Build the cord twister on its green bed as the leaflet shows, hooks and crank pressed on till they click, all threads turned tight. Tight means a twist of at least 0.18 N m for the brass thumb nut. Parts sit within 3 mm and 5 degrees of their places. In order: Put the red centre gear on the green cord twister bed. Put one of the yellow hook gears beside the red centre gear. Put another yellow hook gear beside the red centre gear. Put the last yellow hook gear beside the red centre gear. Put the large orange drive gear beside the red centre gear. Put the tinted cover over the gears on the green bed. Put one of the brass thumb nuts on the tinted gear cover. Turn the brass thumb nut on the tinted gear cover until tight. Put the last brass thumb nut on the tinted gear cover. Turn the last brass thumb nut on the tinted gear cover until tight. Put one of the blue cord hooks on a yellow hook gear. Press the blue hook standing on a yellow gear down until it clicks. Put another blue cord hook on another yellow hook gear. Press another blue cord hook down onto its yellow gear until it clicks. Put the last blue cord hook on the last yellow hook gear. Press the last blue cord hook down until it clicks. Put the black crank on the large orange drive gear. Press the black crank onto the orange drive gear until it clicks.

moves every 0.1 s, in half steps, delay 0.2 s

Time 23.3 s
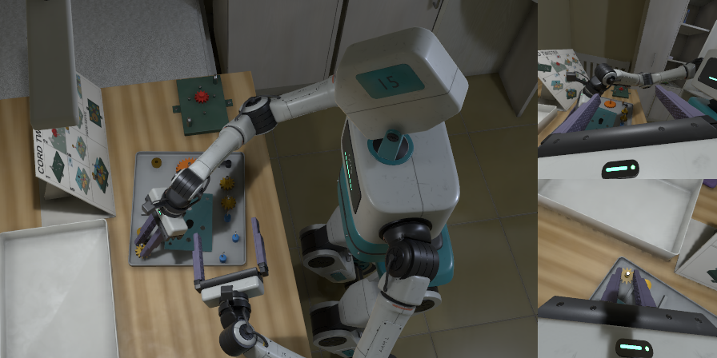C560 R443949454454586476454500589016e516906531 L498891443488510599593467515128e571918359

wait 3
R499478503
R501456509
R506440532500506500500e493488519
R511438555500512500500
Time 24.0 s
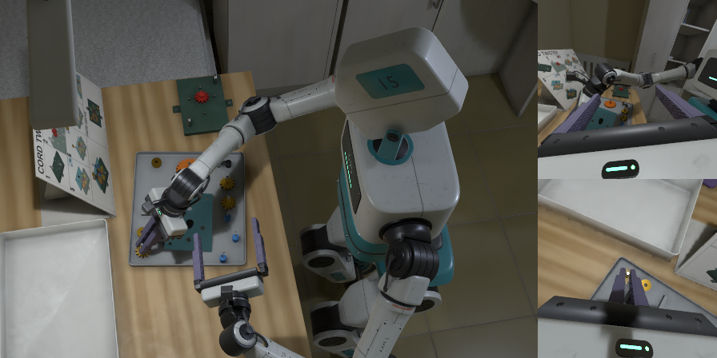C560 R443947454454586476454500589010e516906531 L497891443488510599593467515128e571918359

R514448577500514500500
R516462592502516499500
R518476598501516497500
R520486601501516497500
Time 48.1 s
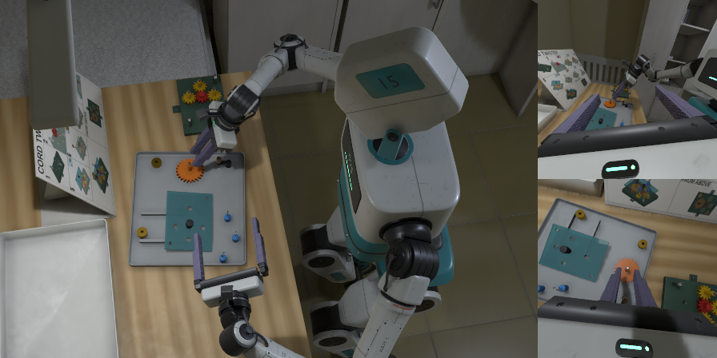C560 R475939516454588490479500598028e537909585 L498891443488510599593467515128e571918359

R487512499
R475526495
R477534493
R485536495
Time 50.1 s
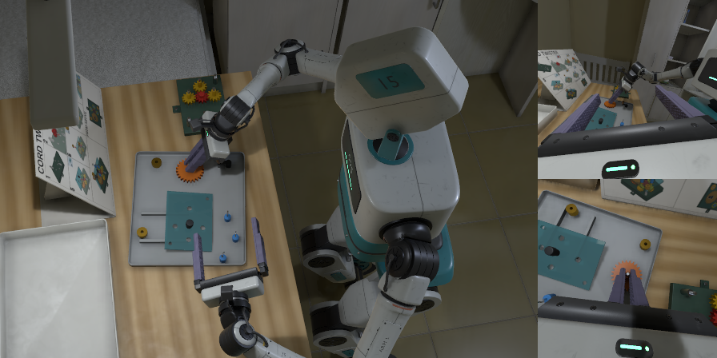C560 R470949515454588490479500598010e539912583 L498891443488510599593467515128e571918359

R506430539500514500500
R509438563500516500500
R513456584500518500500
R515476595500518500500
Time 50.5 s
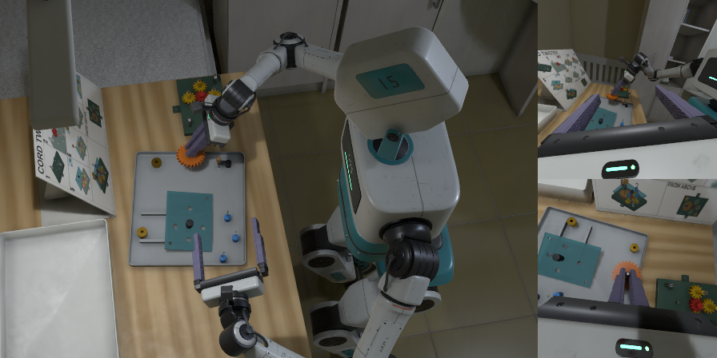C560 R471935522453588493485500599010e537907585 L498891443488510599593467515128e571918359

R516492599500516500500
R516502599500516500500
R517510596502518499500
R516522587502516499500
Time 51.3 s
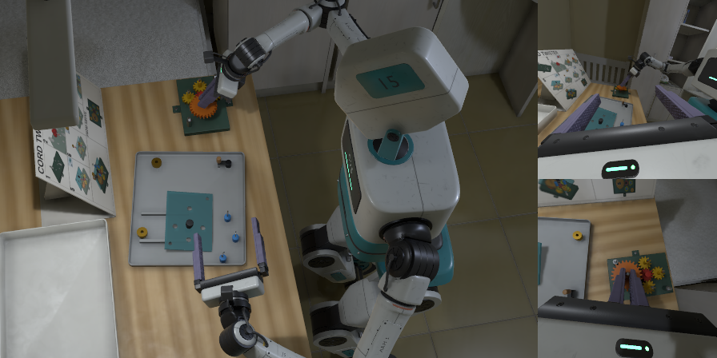C560 R478936561453588505510500600010e562890608 L498891443488510599593467515128e571918359

R500506500
hold
hold
R500508500
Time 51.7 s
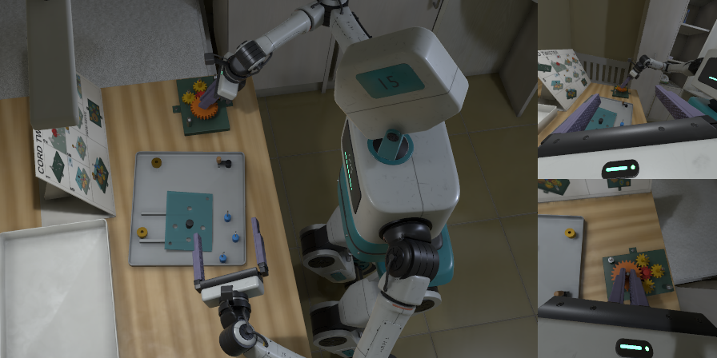C560 R478940562453588505511500599010e564889609 L498891443488510599593467515128e571918359

R500518500
R500520500
R500514500
R500512500
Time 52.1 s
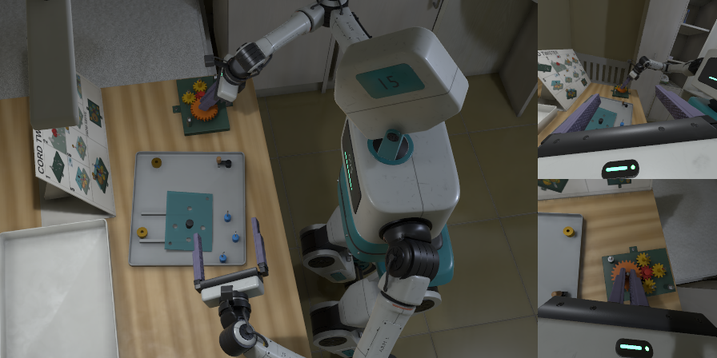C560 R478942562453588505511500599010e564890609 L498891443488510599593467515128e571918359

R500512500
R500514500
R500514500
hold
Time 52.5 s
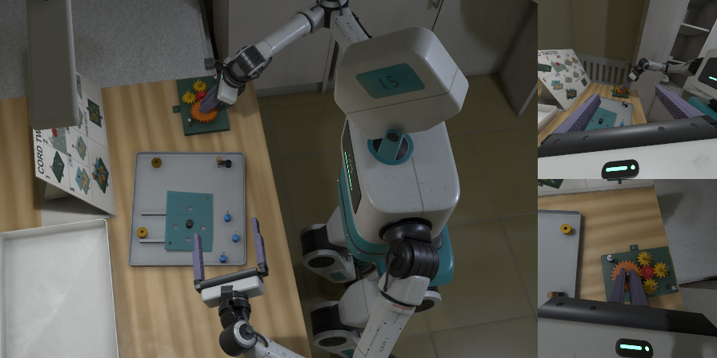C560 R478945562453588505511500599010e565890609 L498891443488510599593467515128e571918359

R502504499
hold
hold
R502504499500500500512
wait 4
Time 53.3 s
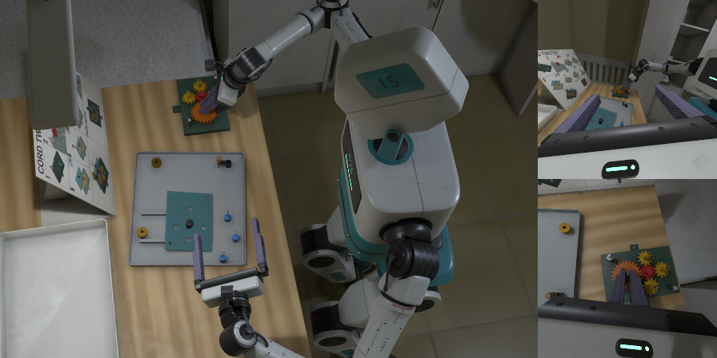C560 R478946562453588506512500599010e565891609 L498891443488510599593467515128e571918359

hold
R498488501
R498470501
R501456494500496500500
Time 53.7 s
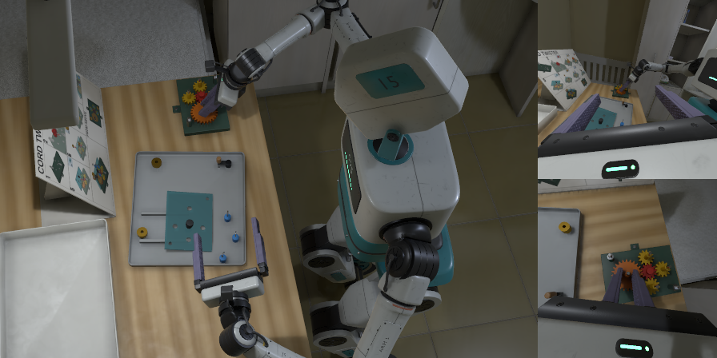C560 R478946561453588505511500599022e565891608 L498891443488510599593467515128e571918359

R500454486501488497500
R497460473500478496500
R497470462500468496500
R498480456502464496500
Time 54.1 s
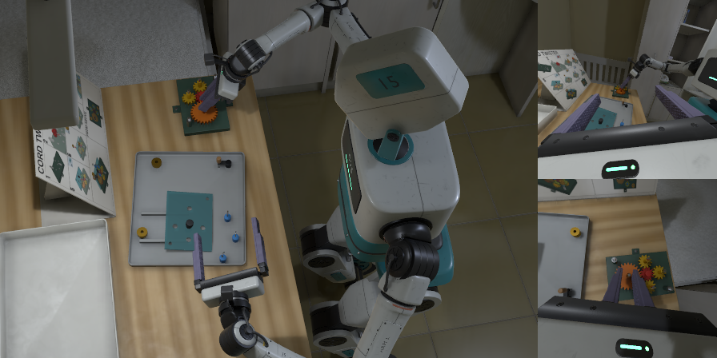C560 R478937559454589503505500600022e564890608 L498891443488510599593467515128e571918359

R496488453502464496500
R496492453501464494500
R498494452501464494500
R499496453502464496514
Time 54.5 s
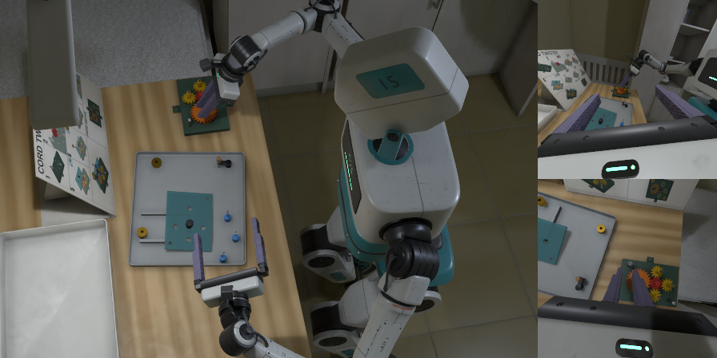C560 R477933550458590491478499598022e558892606 L498891443488510599593467515128e571918359

R498496452503464498500
R498498452502464496500
R499500453504464495500
R499500453505464497500
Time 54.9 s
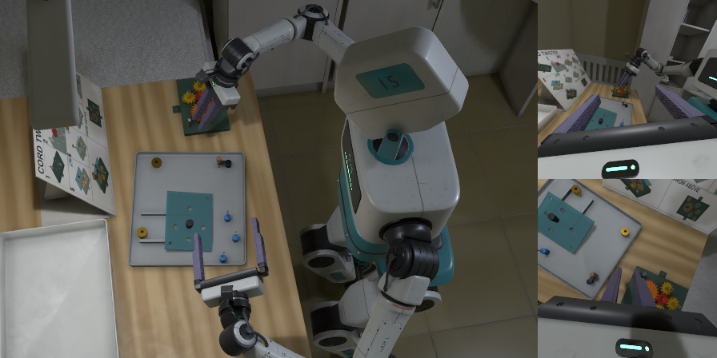C560 R476932539464592482452498587036e551896601 L498891443488510599593467515128e571918359

R499500453503464498500
R499502453503464498500
R499502453503464498500
R499500453503464498500
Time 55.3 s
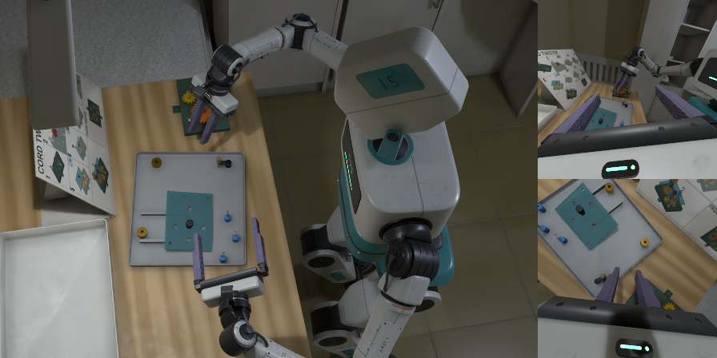C560 R476932528473593476429497570036e543899595 L498891443488510599593467515128e571918359

R500500455506464498500
R500500455504464500500
R497500454504464500500
R497500454504464500500
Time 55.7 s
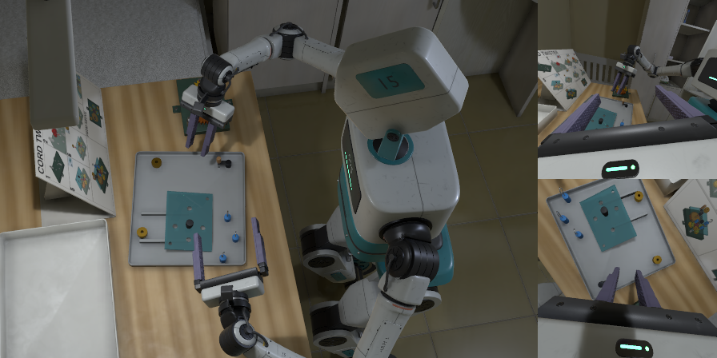C560 R476932518481595474412496547036e535900588 L498891443488510599593467515128e571918359

R498500456504464500500
R498500456506464501500
R498500456506464501500
R498502456506464501500
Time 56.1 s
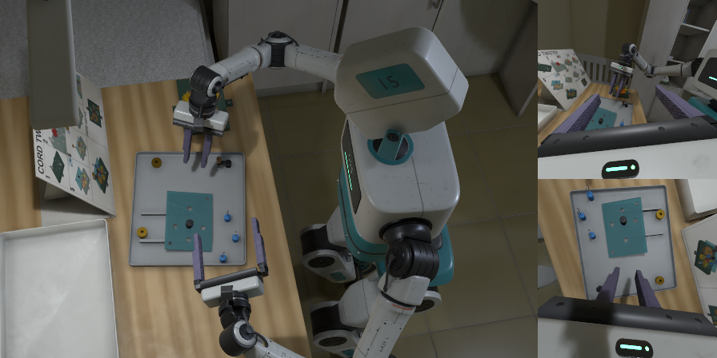C560 R475932508490596473402495521036e527900579 L498891443488510599593467515128e571918359

R498502456506464501500e473484465
R498502456504464502500e473474470
R496502457504464502500
R498502456504464502500
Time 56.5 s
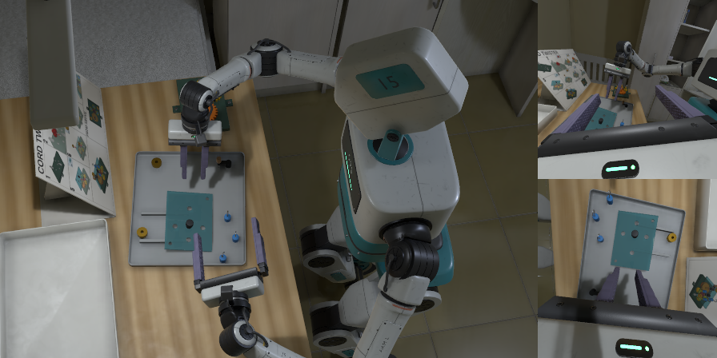C560 R475933498496597475400494492036e521897570 L498891443488510599593467515128e571918359

R498502456504464502500
R496504457504464502500
R495504456503464505500
R495506456503464505500
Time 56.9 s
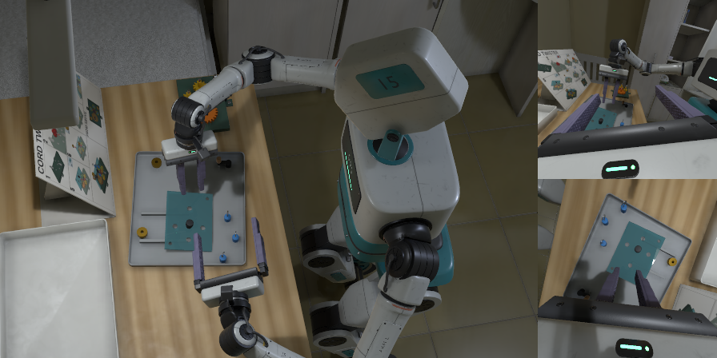C560 R474933488502598478407494464036e515894561 L498891443488510599593467515128e571918359

R496508457503464505500
R497512459502464503500
R496514460502464503500
R497518466503468505500
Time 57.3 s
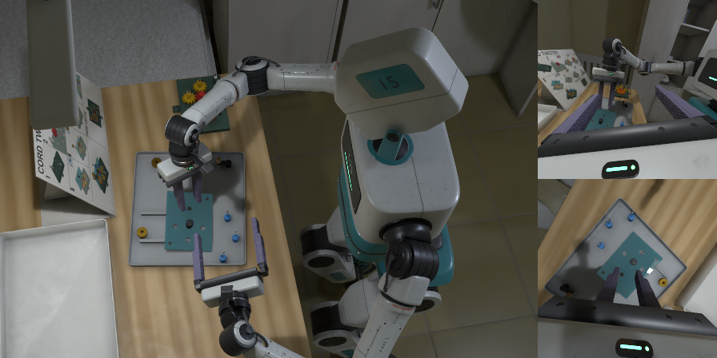C560 R473935479505598482421492439036e512891551 L498891443488510599593467515128e571918359

R499522479500478504500
R497520492499488503500
R499510498
R500502500500498500500
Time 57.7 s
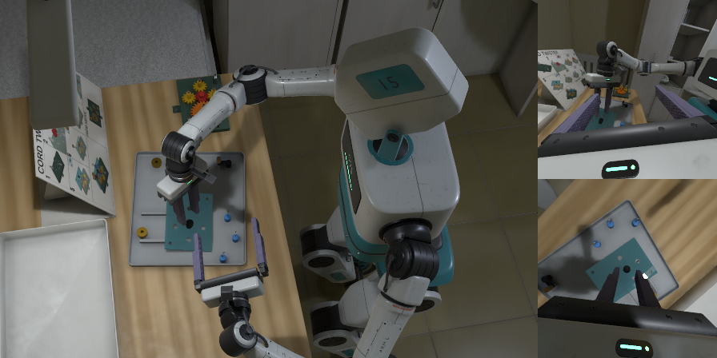C560 R473939473506599484435492424036e510891543 L498891443488510599593467515128e571918359

hold
hold
R504514495
R507528493
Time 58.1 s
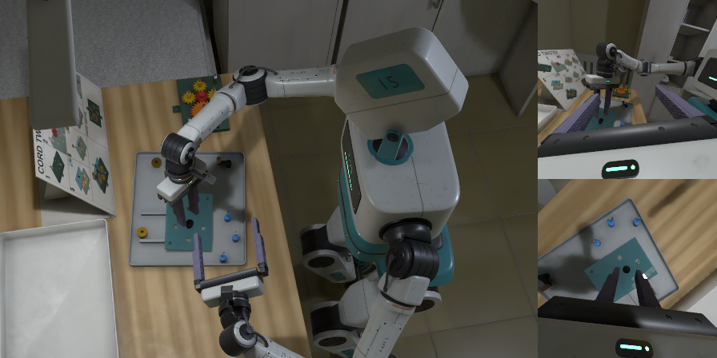C560 R473940473506599484437491423036e511891543 L498891443488510599593467515128e571918359

R506534494
R502532496
R502526499
R500518500
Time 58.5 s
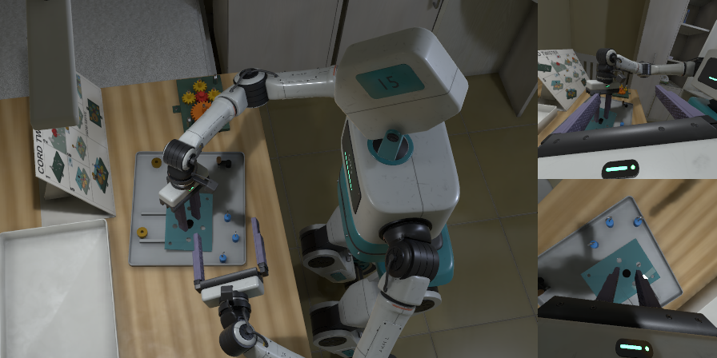C560 R474946471506599484437491423036e511893543 L498891443488510599593467515128e571918359

R500510500
hold
hold
R500498500500500500464
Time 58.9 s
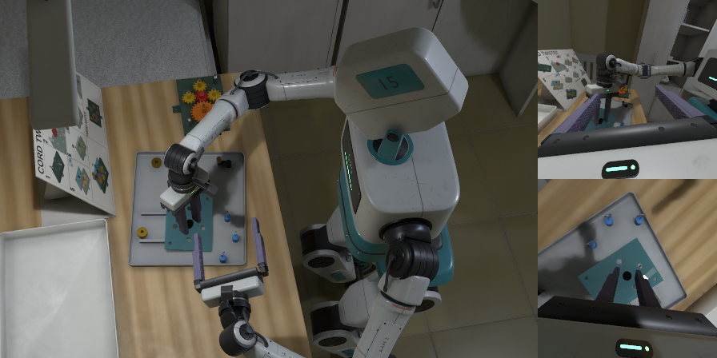C560 R474949471506599484437491423036e512895543 L498891443488510599593467515128e571918359

hold
R500500500
hold
hold
hold
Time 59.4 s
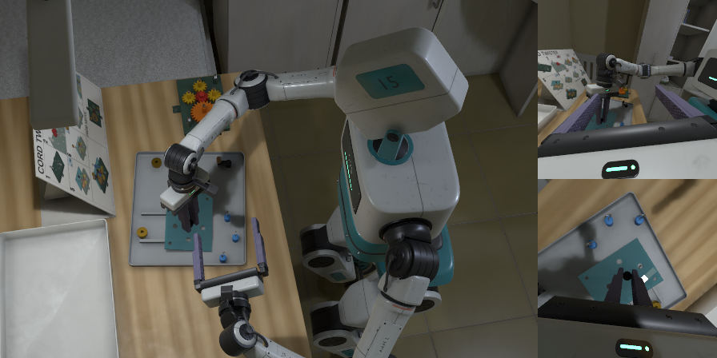C560 R474949471506599484437491423019e512895543 L498891443488510599593467515128e571918359

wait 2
R500480504
R500462507500504500500
R499458513500518500500
R500464519500530500500e501498516
R501470523499536498500
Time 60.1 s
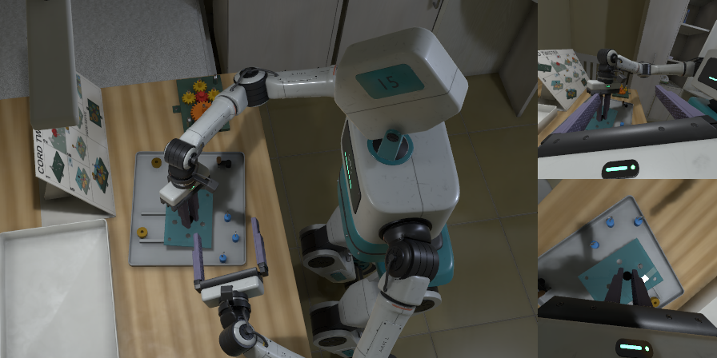C560 R474944472505599484434491425019e511894544 L498891443488510599593467515128e571918359

R501476528501536497500
R501480531501536497500
R499482532499536498500
R501486535499536498500
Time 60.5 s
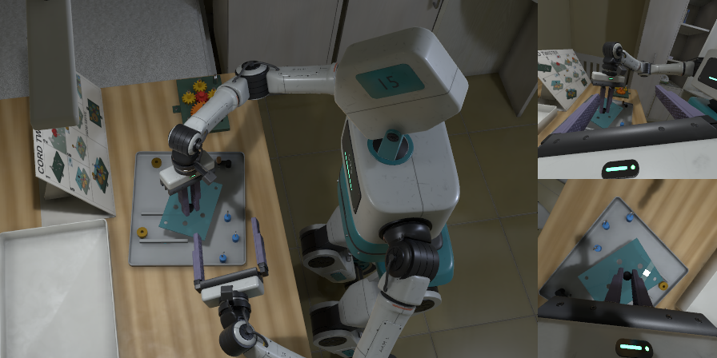C560 R474938478502599483416492446019e512893549 L498891443488510599593467515128e571918359

R501488535499534498500
R501490535499534498500
R499492536499536498500e508494535
R499492536499536498500e509484540
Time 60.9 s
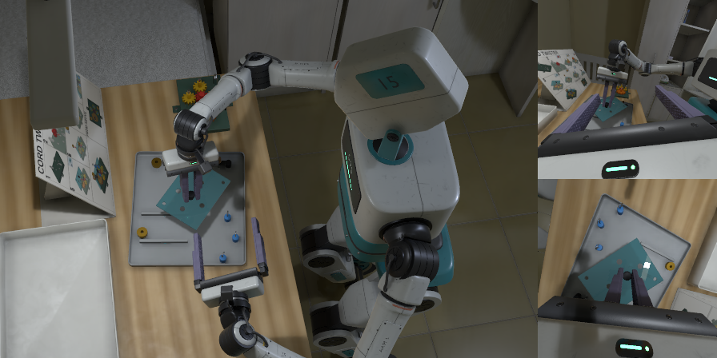C560 R474935486498598482405492470019e514894556 L498891443488510599593467515128e571918359

R500492538499534498500e510486538
R500494538499534498500e513500532
R500496538499536498500e514504529
R500496538499536498500
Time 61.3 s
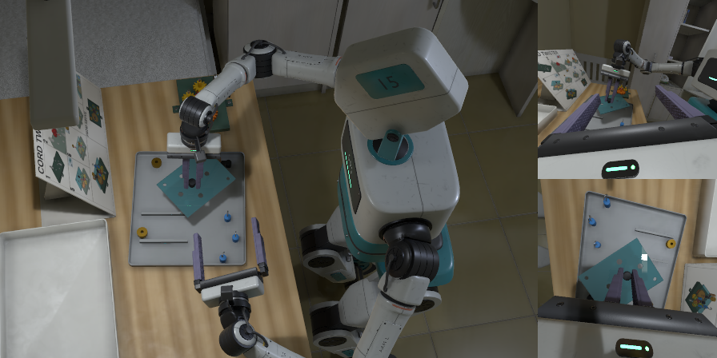C560 R474933494494598482400493498019e516892565 L498891443488510599593467515128e571918359

R502496537499534498500
R502498537499534498500
R500498538499536498500
R500498538499536498500
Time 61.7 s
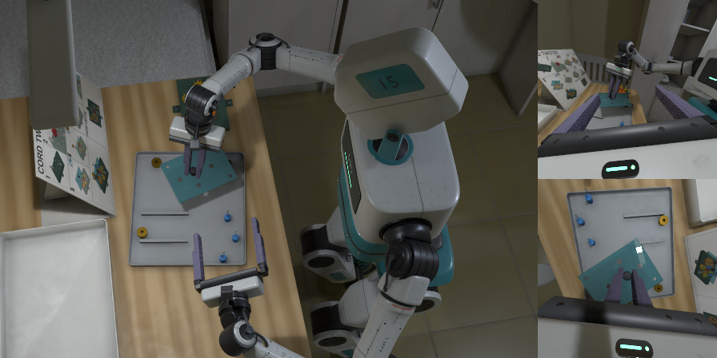C560 R474932502490598483403494525019e520893572 L498891443488510599593467515128e571918359

R500498538499536498500
R500500538498534501500
R499500539498534501500
R500498538497536499500
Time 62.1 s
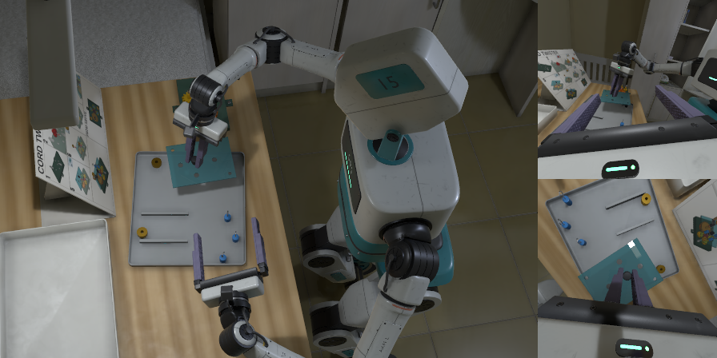C560 R475932511486598485414496551019e523893578 L498891443488510599593467515128e571918359

R500498538499536498500
R501500539500534500500
R501500539498536501500
R500500538498536501500
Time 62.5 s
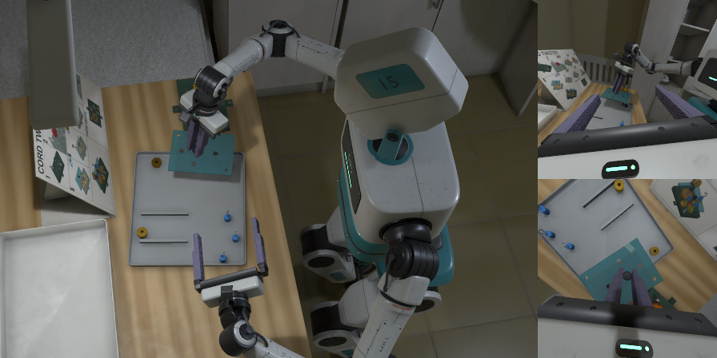C560 R475932519482598488431496573019e528893583 L498891443488510599593467515128e571918359

R500500538500534500500
R501498539500534500500
R501498539498536501500
R501500539498536501500
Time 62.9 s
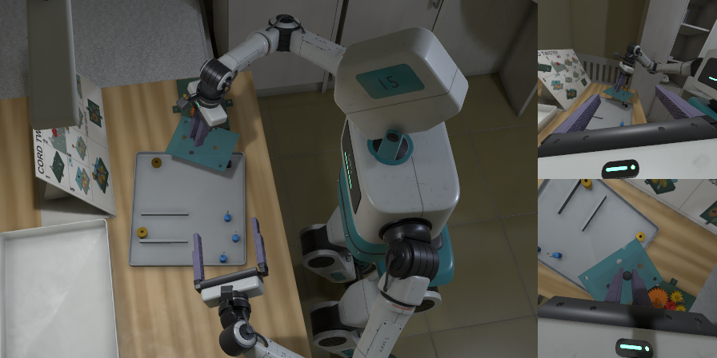C560 R475932528479597493454497588019e532893588 L497891443488510599593467515128e571918359

R500500538498536501500
R501500539498536501500
R503500538498534501500
R501500539500534500500
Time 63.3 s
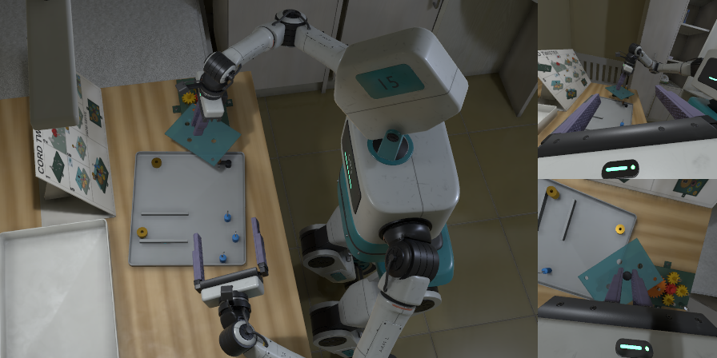C560 R475932536476597497480498598019e536892592 L498891443488510599593467515128e571918359

R501500539500536500500
R501498539498536501500
R501498539499534503500
R501500539501534502500
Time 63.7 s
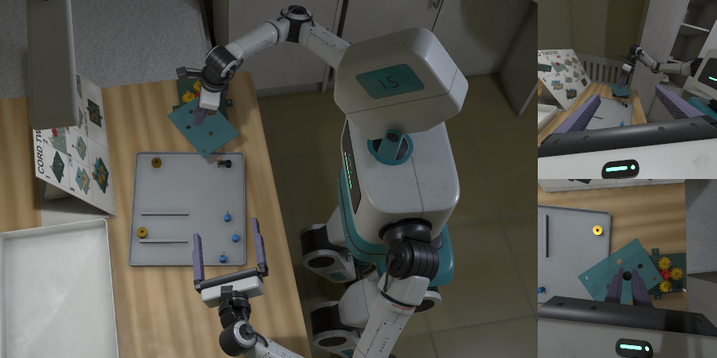C560 R475932545476597503508499600019e539892595 L497891443488510599593467515128e571918359

R503502538500536500500
R503500538498536501500
R503502538499534503500
R502506529501526502500
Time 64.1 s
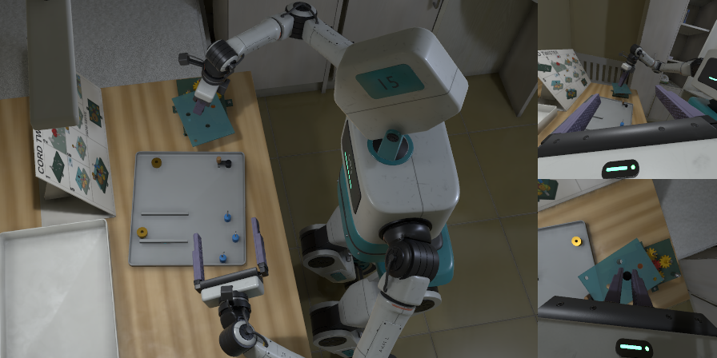C560 R476933554477597509534499594019e542891598 L497891443488510599593467515128e571918359

R501508521500518500500
R499506510500510500500
hold
hold
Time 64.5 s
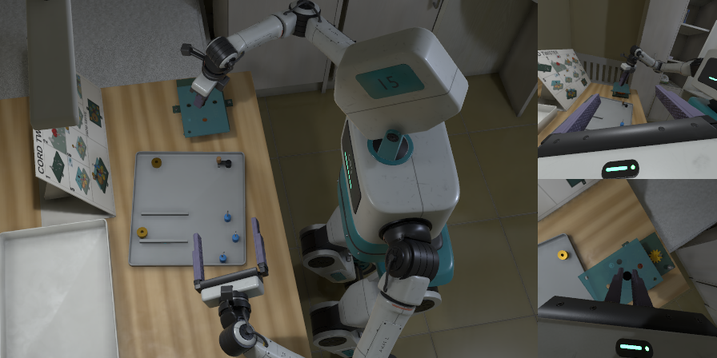C560 R476934560478597513551500586019e545890599 L497891443488510599593467515128e571918359

R502498499
R501498502
R498498515
R498500530
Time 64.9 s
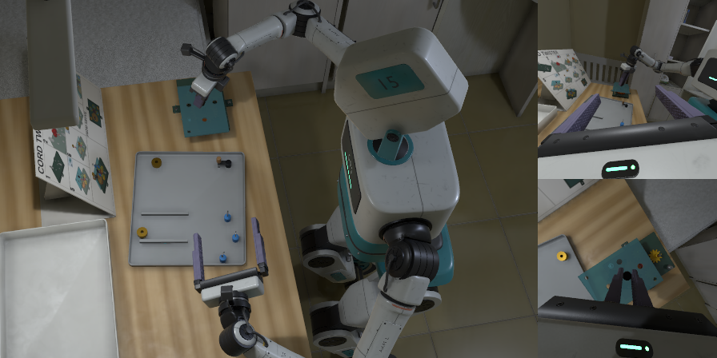C560 R476934560478596514551500586019e545891599 L498891443488510599593467515128e571918359

R498502544
R496502553
R495504548
R497506540
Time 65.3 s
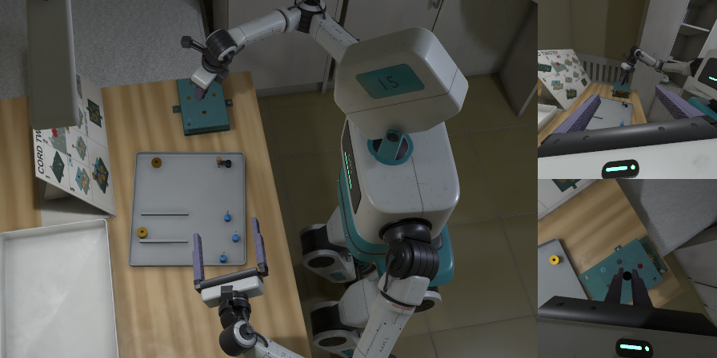C560 R476934568477597513551500586019e548889602 L498891443488510599593467515128e571918359

R499508524
R499510510
R499512503
R500512500
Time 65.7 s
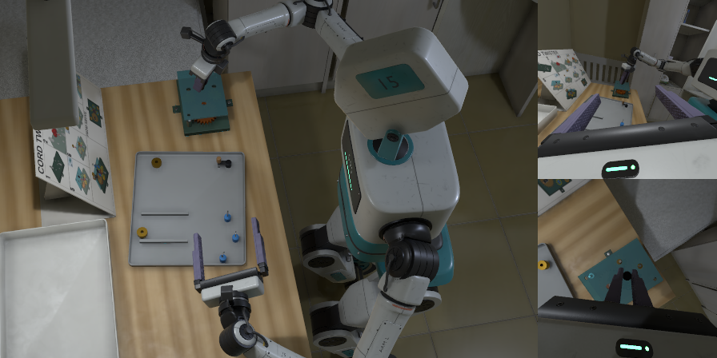C560 R475936575478597513551500586019e553887605 L498891443488510599593467515128e571918359

R500516500
R500518500
R502518499
R502516499
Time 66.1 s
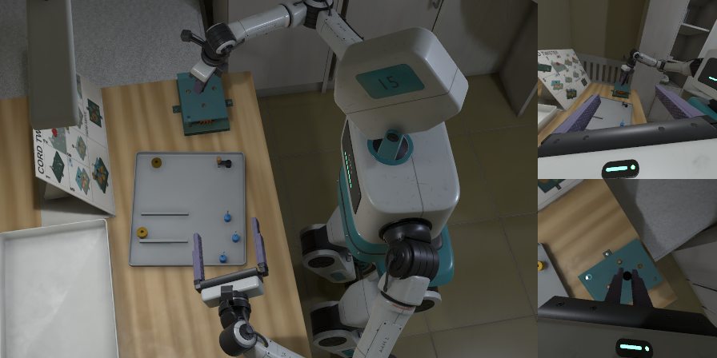C560 R475939575478596514551500586019e553888605 L498891443488510599593467515128e571918359

R500510500
hold
hold
R500502500500500500510
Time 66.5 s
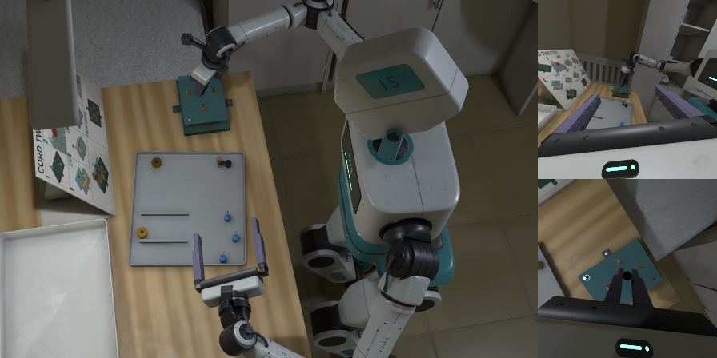C560 R475942575477597513551500586019e554888605 L498891443488510599593467515128e571918359

R500502500500500500508
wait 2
R500496500
R500480500
R498464497500498500500
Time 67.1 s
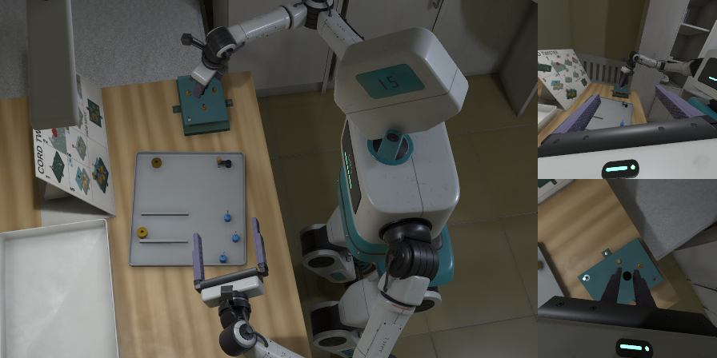C560 R475942575478597513551500586027e554888605 L498891443488510599593467515128e571918359

R492466484499486498500
R486478471498474497500
R482488464498468497500
R481494462500464496517
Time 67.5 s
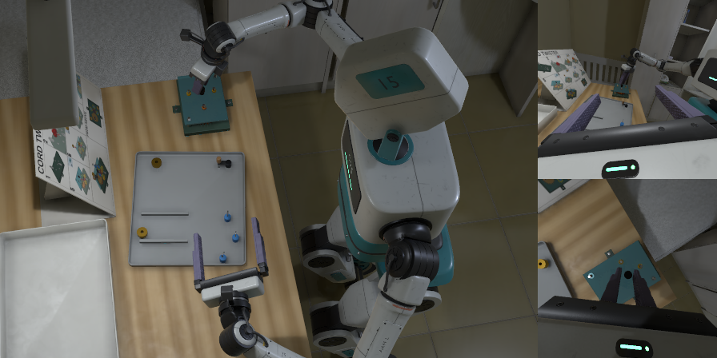C560 R475937574477597512547500588027e552888604 L498891443488510599593467515128e571918359

R481496462498462494500
R481498462498462494500
R481500462500464496500
R482500461500464496500
